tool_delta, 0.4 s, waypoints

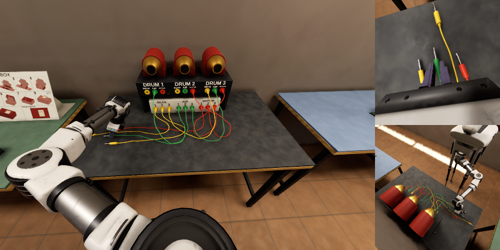R -414 548 492, -49 87 -5, -8 1 100, 13. Base. Head -4 44. Camera 1373, 0 69 72, 100 0 0

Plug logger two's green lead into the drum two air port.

R508493416487500522488 B500500500
